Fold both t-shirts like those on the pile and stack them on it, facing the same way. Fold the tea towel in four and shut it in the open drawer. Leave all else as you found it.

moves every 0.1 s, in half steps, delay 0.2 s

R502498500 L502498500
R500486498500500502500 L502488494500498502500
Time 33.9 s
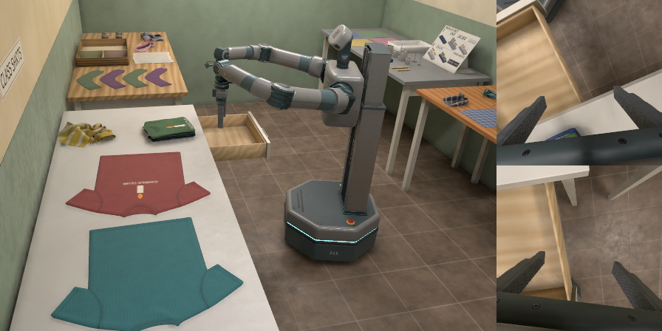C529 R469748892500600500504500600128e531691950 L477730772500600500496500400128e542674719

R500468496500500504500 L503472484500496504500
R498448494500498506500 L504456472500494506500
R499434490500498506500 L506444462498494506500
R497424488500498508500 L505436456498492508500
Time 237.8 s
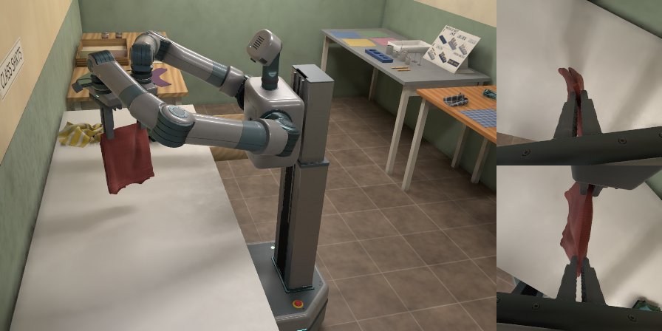C529 R411677634491599505430490570008e413624714 L388677611495599510429490570008e454638554

R477484513502472504500e501492510 L502482492502472502500
R475484513502470504500e498502508 L502484492502470502500
R475484513502470502500e496506508 L502486492502470502500
R473484510502468502500 L502484492502468502500
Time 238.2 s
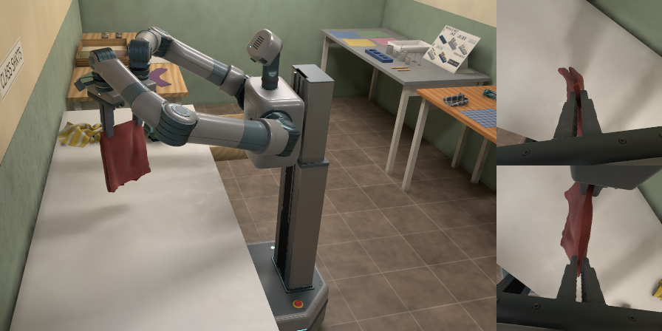C529 R407674635488599504420488559008e415621716 L389674609492599510419488558008e456636552

R471484510502468502500 L504484494502468502500
R471486510502468504500 L504484494500468502500
R469486510500466504500 L504486496500466502500
R467486510500466502500 L504486496500466502500
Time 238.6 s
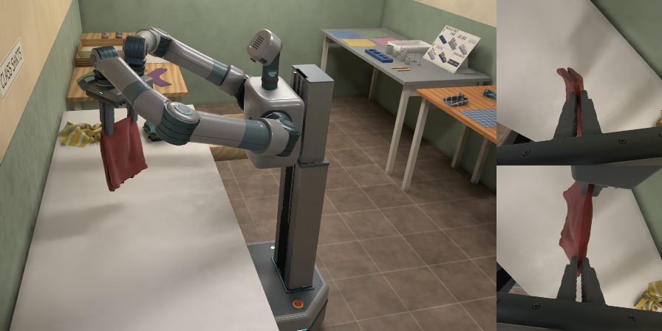C529 R402672637487599503411487543008e414621718 L389672607490599510410486542007e458634551

R465488510500464502500 L504488498500464502500e508488498
R465488510502464502500 L504488498500462502500e508484500
R463490508502462504500 L506488500500462502500e508484502
R464488506500462502500 L506488500500462502500e506486502
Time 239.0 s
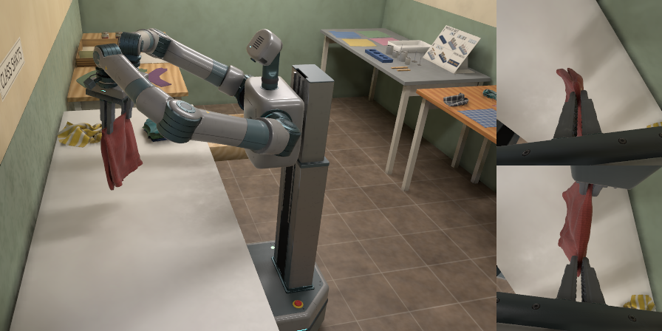C529 R396670638485599500404486524008e413623720 L389670606487599507404485524007e459632550

R462490506500460502500 L506490502500460502500e504488504
R460490506500460502500 L504488504500460502500e502486508
R458492504500458502500 L504490506500458502500
R458492504500458502500 L506492508500458502500
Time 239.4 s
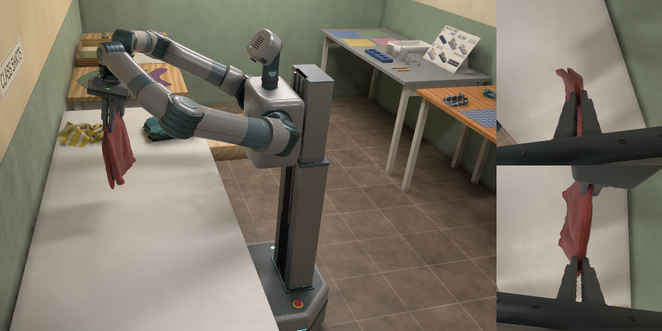C529 R390668639484599498401485502008e412625721 L390669606484599504401484501007e461629550

R456492501500458502500 L506492508500458502500
R456492501500456502500 L505492510500456502500
R456492499498456502500 L503492512500456500500
R454494497498454502500 L501492514500454500500
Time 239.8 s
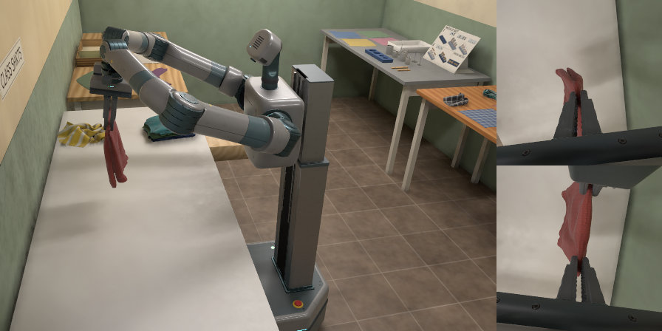C529 R382667639485599494404484478008e411627722 L390668607483598500404483478007e461626552

R452494497498454502500e497512488 L501494518500454500500e490480529
R454496495500452502500 L501494520500452500500
R454494493500452502500 L501494522500452502500
R454496491500452502500 L499496524500452500500
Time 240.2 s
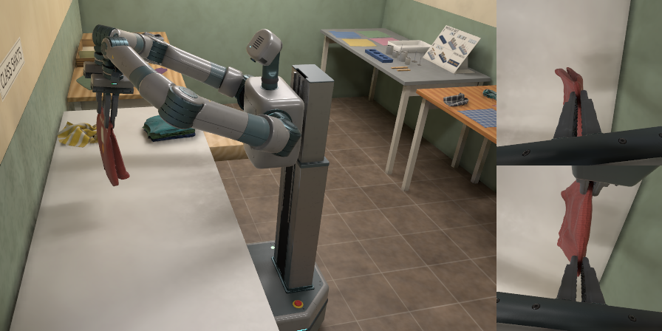C529 R374667638487599489413484454008e410630721 L390667610483599496413483453007e460624555

R455496489500450502500 L497496526500452500500
R457498489500452502500 L495498526500452500500
R470498494500466502500 L497498520500466500500
hold
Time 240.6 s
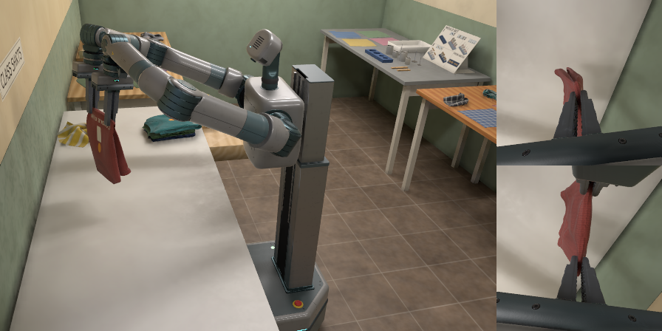C529 R366666637490599486429484432008e409632717 L389667613485599491429483431007e459620561

L504496504
hold
hold
hold
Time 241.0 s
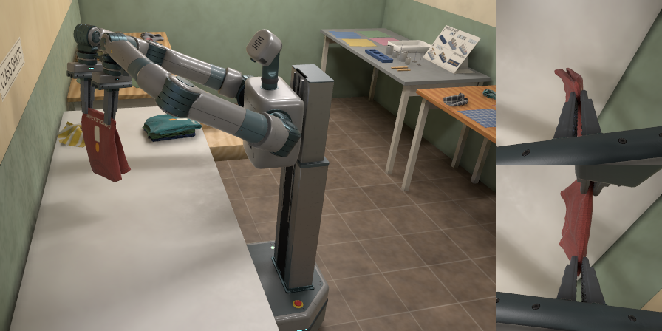C529 R363666636492599485437483424008e410632714 L389667615486599490438483424007e457619564

hold
hold
R502498504 L502498502
L504498504
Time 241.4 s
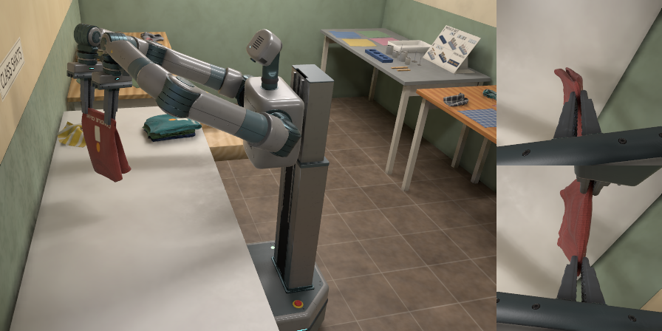C529 R363666636491599485437483424008e409632714 L389667615486599490437483424007e457619564

hold
hold
hold
L502498500
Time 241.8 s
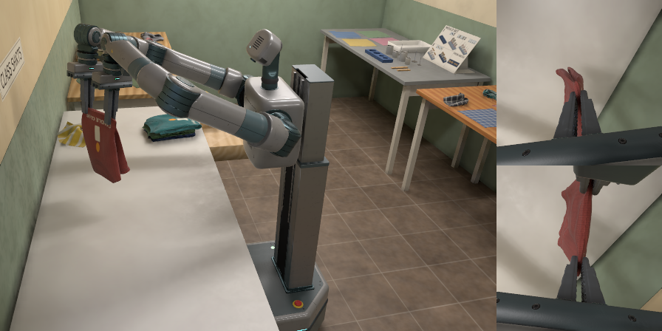C529 R363666636491598485437483424008e409632714 L389667616486599490437483424007e457619564

R502498502500498500500
L502498500498498500500 B500498498
B500490489
B500478475
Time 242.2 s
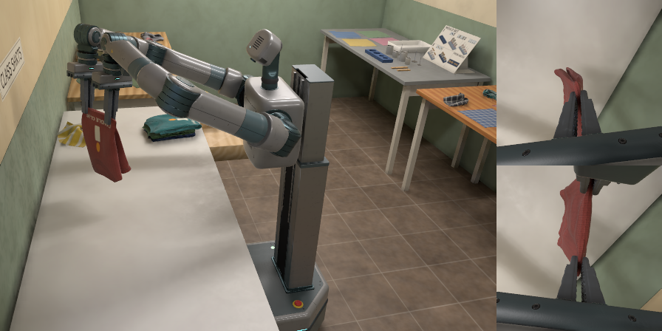C529 R363666636491599485437483424008e409632714 L389667616486599490437483424007e457619564

B500465461
R499498518 L499496518498500500500 B499454448
B498445438
R506496504498500500500 B498439432
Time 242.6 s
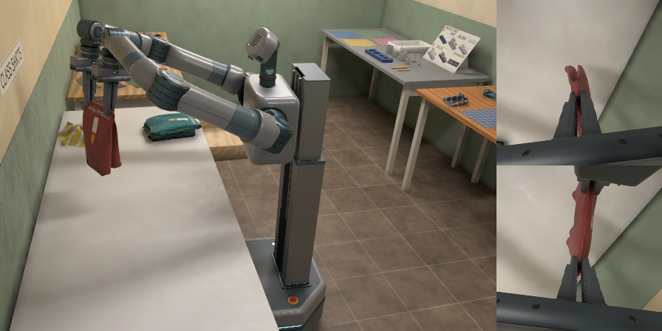C529 R358666662490599487431484429008e410633731 L382667639485599491431483429007e447619579

B498437429
B497437429
B497440432
B498446438
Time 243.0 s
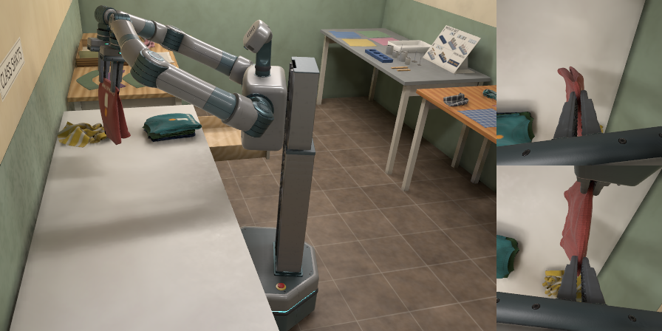C529 R355666727488599488418483445008e420632781 L373667700484598493418483445007e426619624

B499455447
B499465459
B500477473
L501500488 B500490488
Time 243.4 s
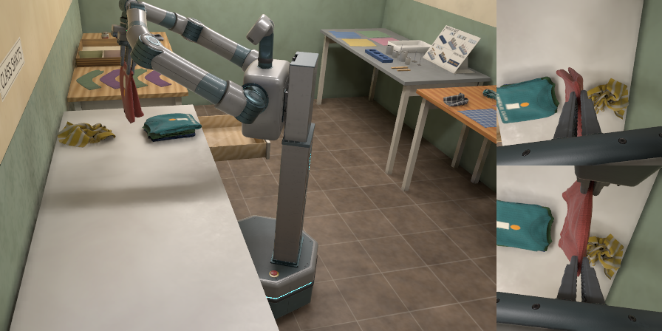C529 R363666781486598489410483461008e438632825 L377666751483598496410483460007e415619670

hold
hold
hold
hold
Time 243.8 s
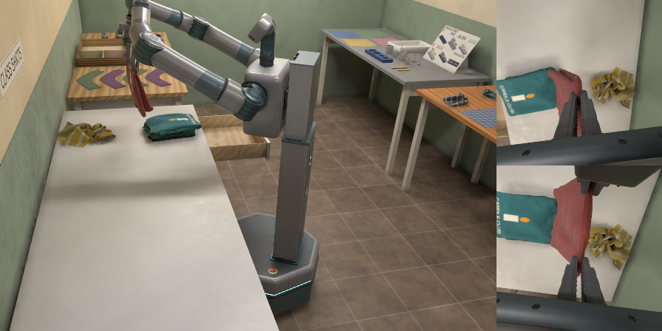C529 R366666790485598490408483464008e444633835 L378667760483598497409483463007e413619681

hold
hold
hold
hold
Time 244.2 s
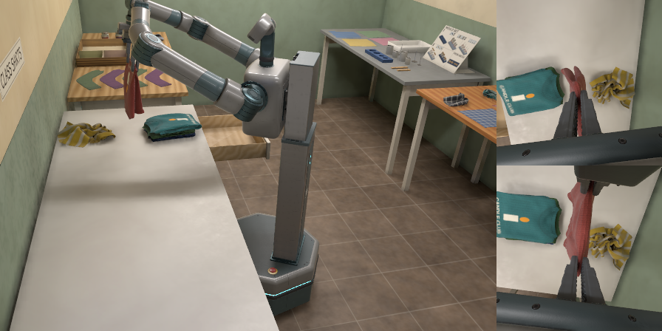C529 R366666790485598491408483464008e444633835 L378667760483598497409483463007e413619682

hold
hold
hold
hold
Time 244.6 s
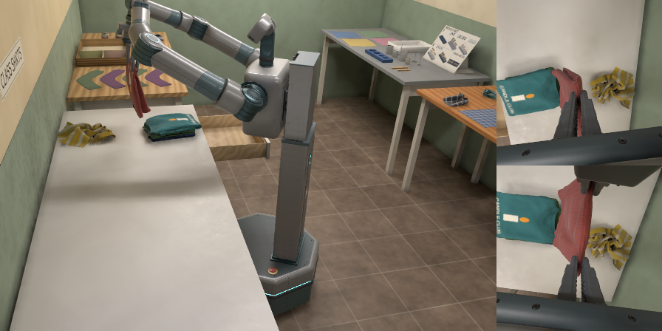C529 R366666790485599491408483463008e444633835 L378667759483598497409483463007e413619682

hold
hold
hold
hold
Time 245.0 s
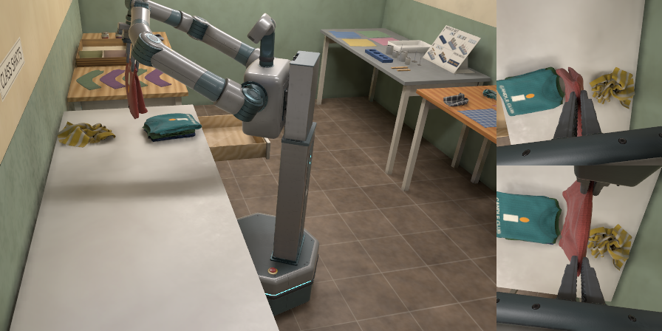C529 R366666790485599491408483463008e444633835 L378667759483598497409483463007e413619682

hold
hold
hold
hold
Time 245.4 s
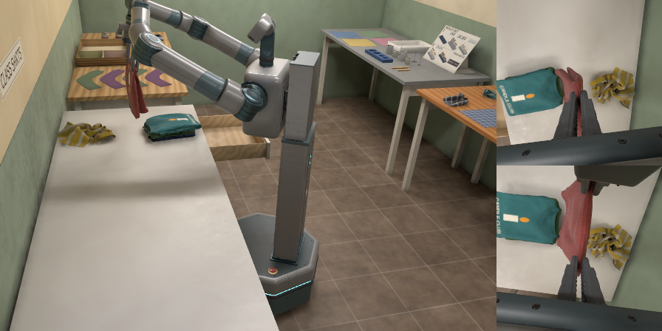C529 R366666790485599491408483463008e444633835 L378667759483598497409483463007e413619682

hold
hold
hold
hold
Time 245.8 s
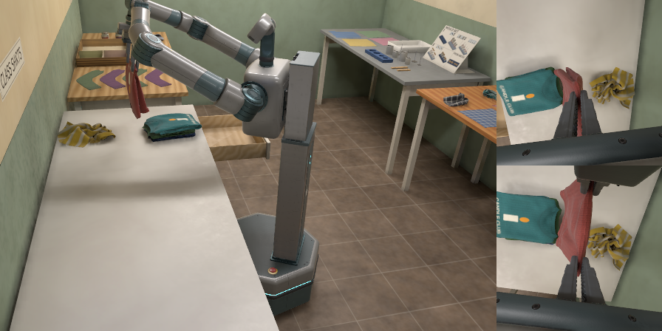C529 R366666790485599491408483463008e444633835 L378667759483598497409483463007e413619682

hold
hold
hold
hold
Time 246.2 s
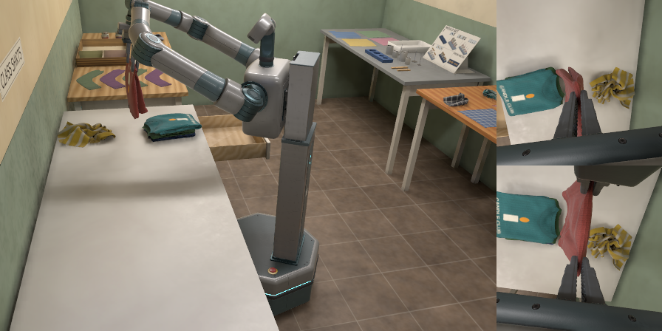C529 R366666790485599491408483463008e444633835 L378667759483598497409483463007e413619682

hold
hold
hold
hold
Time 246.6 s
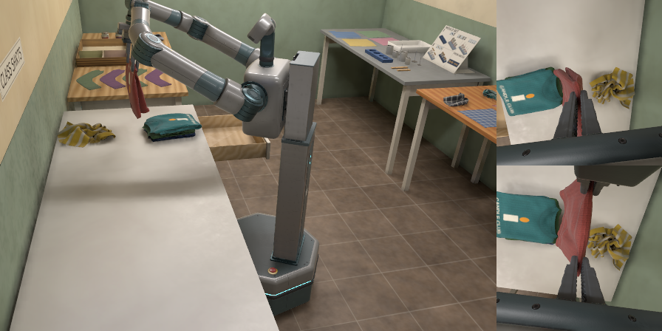C529 R366666790485599491408483463008e444633835 L378667759483598497409483463007e413619682

hold
hold
hold
hold
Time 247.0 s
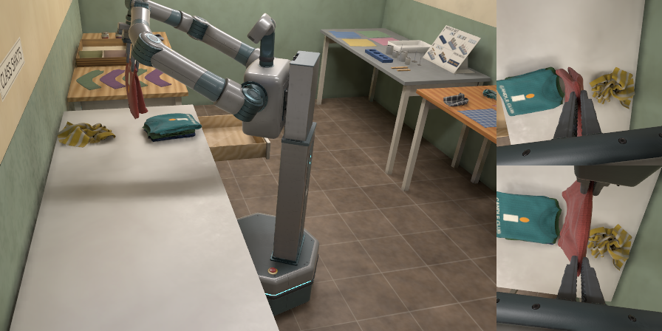C529 R366666790485599491408483463008e444633835 L378667759483598497409483463007e413619682

hold
hold
R484516493498500504500 L484516493498500504500
R467534486498500508500 L465532488498500506500
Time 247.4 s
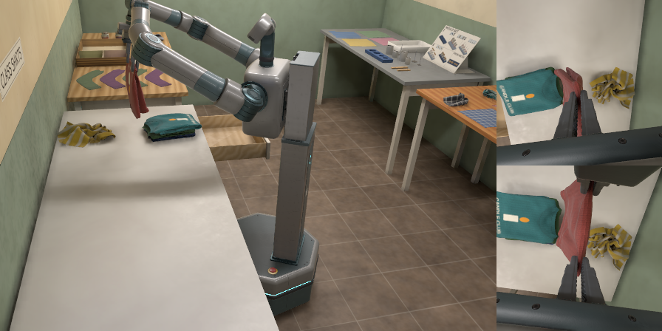C529 R366666790485599491408483463008e444633835 L378667759483598497409483463007e413619682

R455552481496500508500 L453548483498500508500
R455556481498502508500 L453554481498500508500
R465556484498502508500 L465556484498500508500
R479556489498502508500 L477556489498500508500
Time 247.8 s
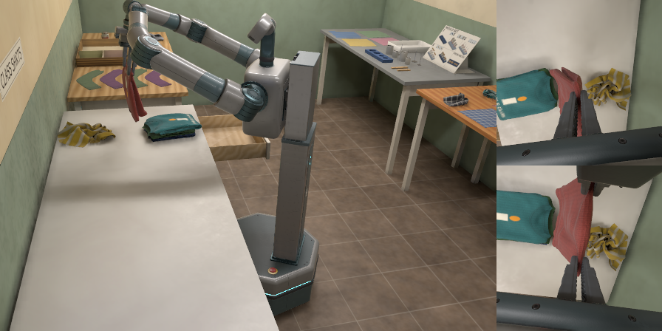C529 R361671788483598489409480464008e442636834 L373671758480598496409480463007e412622681

R490560495 L490560495e486530495
R498568500498500504500 L498568500498502504500e486530497
R502574500498500504500 L502572500
R504574500 L504574500498500502500
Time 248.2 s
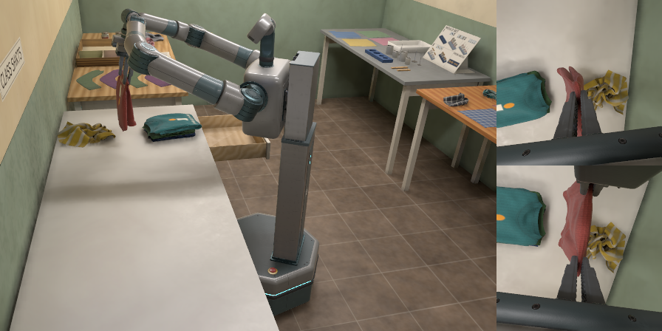C529 R356682786479597488410476465008e440642835 L368682756476597495410476463007e409627679

R506562502e501536522 L506564500500500502500
R508546502 L508548502500500502500
R514526505 L514526505
R520510507 L520508507
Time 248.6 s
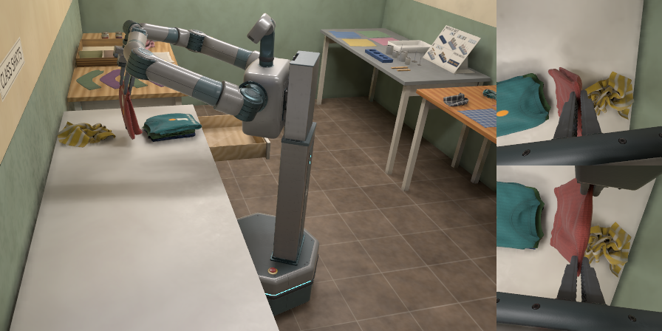C529 R356694786478597488410475465008e440649840 L368694756475597494410475464007e407632678

R529498512 L529498512
R539492516500500500500 L539492516
R551490521 L551490521500500498500
R559490523500500498500 L559490525
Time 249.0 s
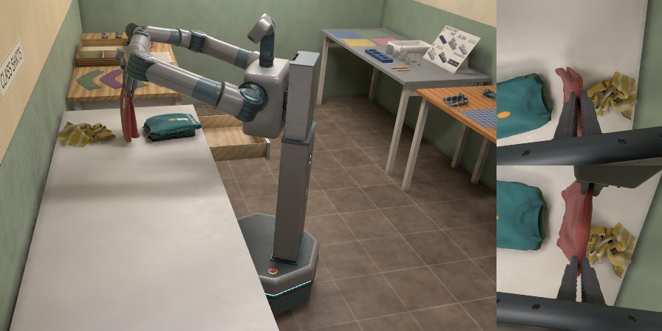C529 R359696787477597488410474465008e441651844 L371697757475597494410474464007e406633678

R565490528 L563490526e505486522
R567492528 L565490528e505484522
R567492528500500498500 L565492528500500498500e505484524
R565494526 L565496526
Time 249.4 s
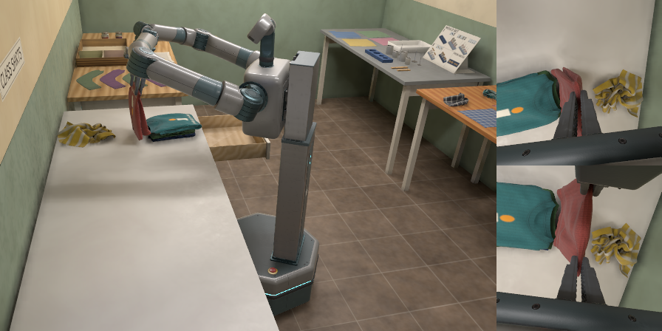C529 R368695791478597488410475465008e446651852 L380695761475597494410475463007e407632680

R561498526 L561498524
R557502523 L559502523
R557508523500500500500 L557508523500502502500
R557514523500500502500 L555512523
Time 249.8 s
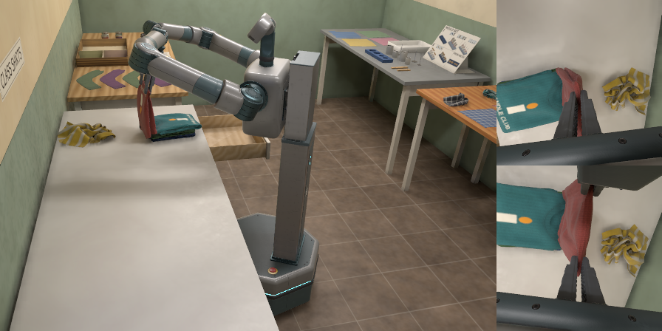C529 R379695796478597488410475465008e451651861 L391695766476597494410476463007e408629684

R557518523498500504500 L557518523498500504500
R557522523498500504500 L557522523498500504500
R557526523498500504500e543518551 L559528523498500506500
R555528521498500504500 L555528521
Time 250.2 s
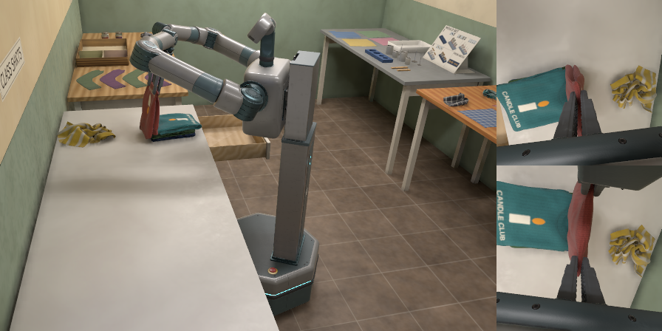C529 R387697800477597488410474465008e457653869 L398697769475597494410474464007e409628689

R541520514498500504500 L539520514500500504500
hold
L508502500
hold
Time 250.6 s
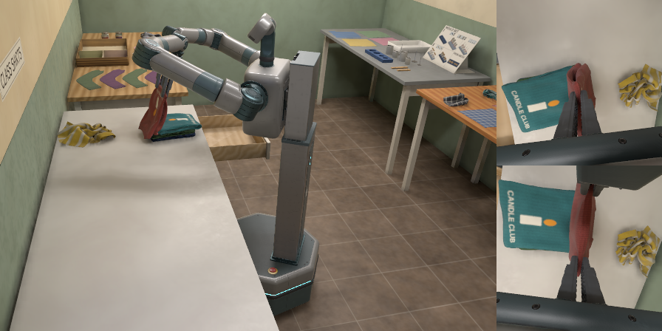C529 R396702804474596486411471465008e464656877 L408702774472596493411471464007e409628695

L502498496
hold
R504500500 L504500498
R518510505500500502500 L518510505498500504500
R533524514498500506500 L533524512496500508500e508496541
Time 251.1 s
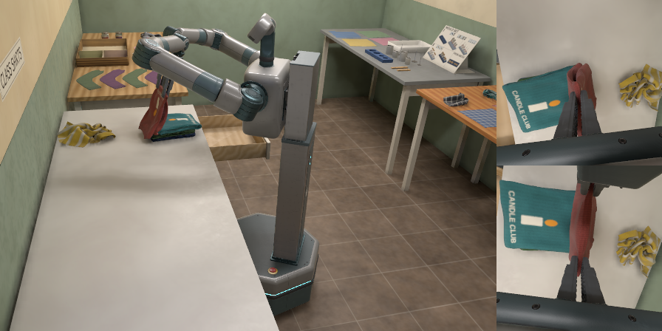C529 R396702804474596486411471465008e465656878 L408702774472596493411471464007e409628696

R545534519498500508500 L545534519493502510500
R549538521495500510500 L551538521495502512500
R549540519495500510500 L549540519495500510500
R545540517495500510500 L545542517497500510500
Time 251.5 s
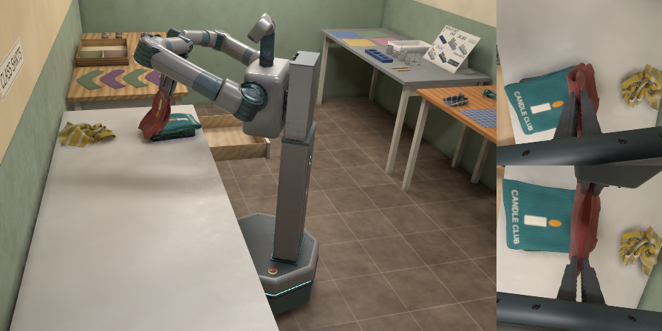C529 R400705806472595485412468465008e469659882 L412705775469595491412468465007e410627701

R543540517495500510500 L543540515495500510500
R541540514495502510500 L541540514495500510500
R541540514497500510500 L541540514497500510500
R539540514498500508500 L539542512498500508500
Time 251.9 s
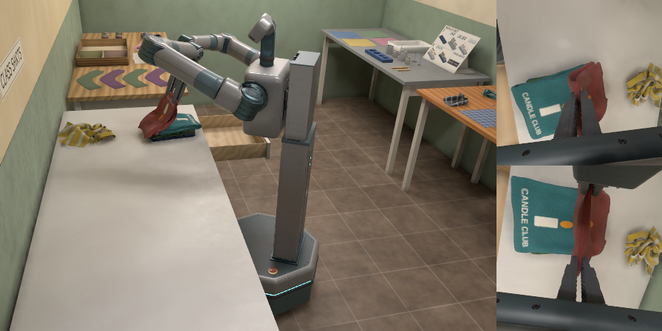C529 R407712809466593483414462466008e478665889 L419712779463592489414462465007e412628711

R537540512498500508500 L537542512498500508500
R535540512496500508500 L533542512498500508500
R533540512496500508500 L533540512496500508500
R533540512496500508500 L531540510495500510500
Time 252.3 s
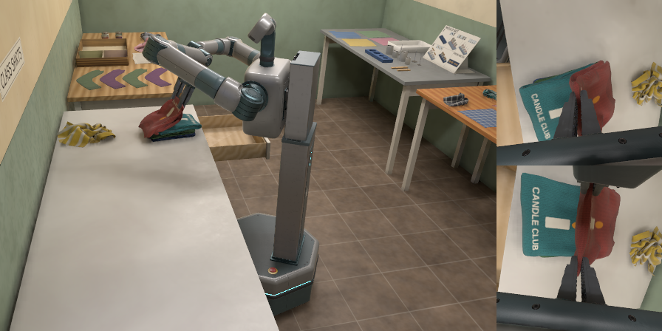C529 R414719812461590481416457467008e486670894 L426719781458590487417457466007e414631721

R531538510498500508500 L531538510497500510500
R528536508498500508500 L529536510498500508500
R526532507498500508500 L526534507498500506500
R524530507498500508500 L524530507498500506500
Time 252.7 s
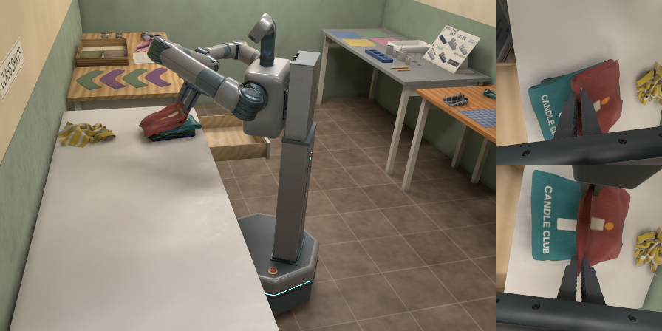C529 R419726814457588479418453468008e494675898 L431726784454587485419452467007e417634730

R524528507498500506500 L522528507498500506500
R522526507498500506500 L522526505498500506500e520512539
R520524507498500506500 L520524505498500506500
R518522505 L518522505500500506500
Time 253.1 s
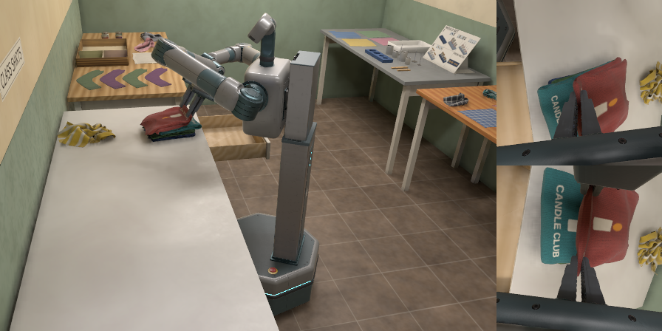C529 R423732816454586478420449469008e501679901 L435732785451586484421448468007e420637737

L512514503
R506506498500500502500
R502500498
hold
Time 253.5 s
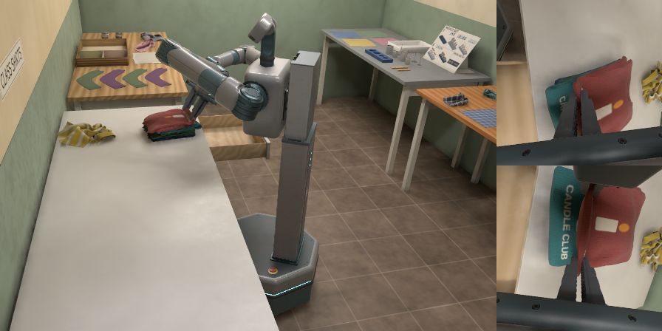C529 R426736817451584477421446470008e506682902 L438736787448584483423445468007e423639743

hold
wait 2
R504496500 L506498500500500498500
R508494500500500498500 L510496501500500496500
R510492503502500496500 L512494503
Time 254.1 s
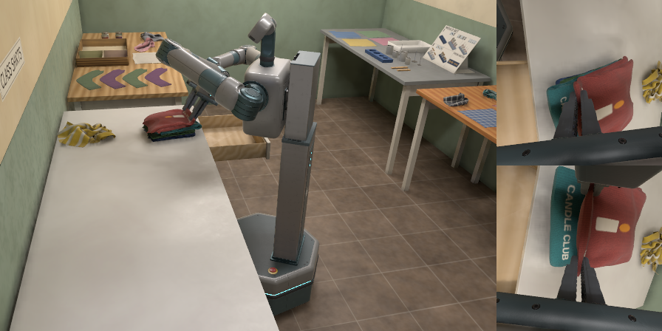C529 R426736817451584477422446470008e506682902 L438736787448584483423445468007e423639743

R512492503502500494505 L512492503502500496505
L508494502502500496500
R506496500500500498504 L506494500502500498505
R504496500 L504496500500500498500
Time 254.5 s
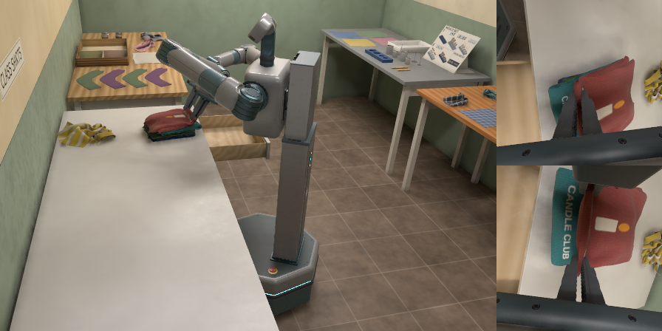C529 R427735818452585477421447469013e507681903 L439736787450585483421447468012e423639743

R504496500500500500509 L504496500500500500509
R504496498 L504496498
R504494498 L506496498
R510492501502500494500 L510492501502500494500
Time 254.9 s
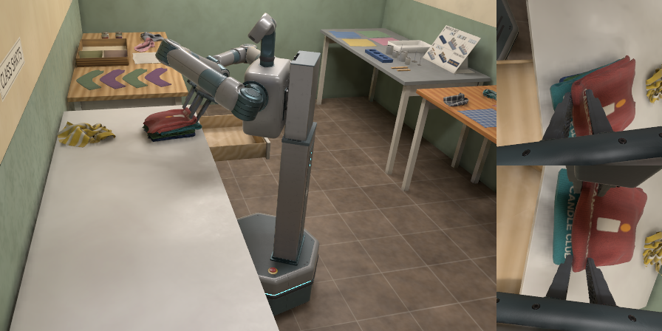C529 R428735818453585477420448469026e507681903 L440735788451586484421448468026e422639743

R518488505505500490500e492476498 L518486505505500488500
R524484507507500486500e490474497 L524484507507500484500
R526482507507500484504 L526482507507500484504
R528482508507500482500 L527482510507500484500
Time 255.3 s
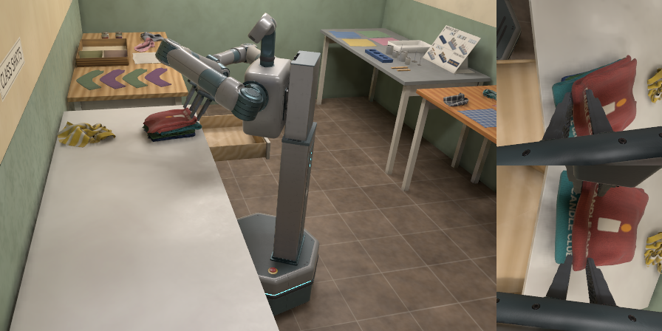C529 R429734819455587478419450469026e507679903 L441734788453587484419451467026e422639742

R527480510507500480504 L525480509507500482504
R520458507509500477500 L520460507509502477500
R512434503512500473504 L512436503512502473504
R506416498514500469500 L506418498512500469500
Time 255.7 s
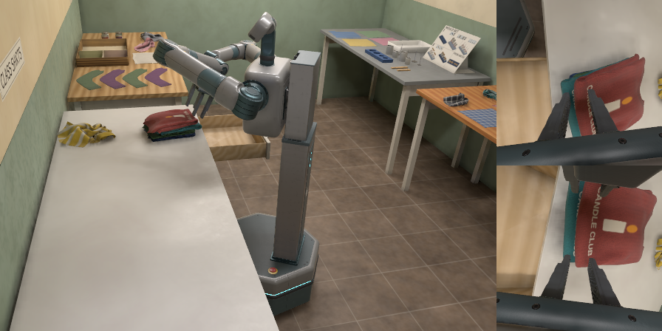C529 R433732820464591482415460467034e505675902 L446731790462591488415460466034e420638739

R502412496514500469500 L500412494512500469500
R480420493511502475500 L483420479509500475500
R457432489507506482500 L464432460507502482500
R439440486505508488500e428458456 L449442445503502488500
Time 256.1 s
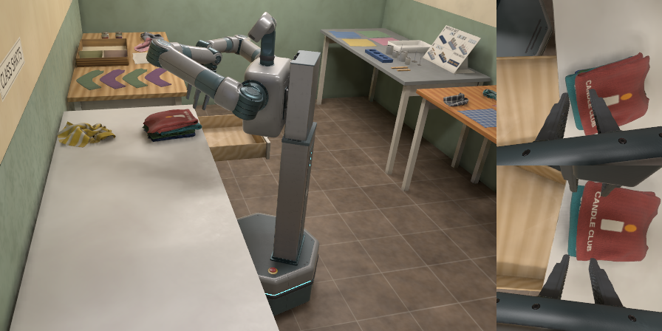C529 R434720821479597488409476465038e495666899 L447720791477597494410477464038e414636727

R429444486505510490500e431460454 L444446437503502490500
R427446486504510492500e435458452 L442448435500502492500
R427446486504512492500e435462450 L442446435500502492500
R427448486504512494500 L442448437500502492500
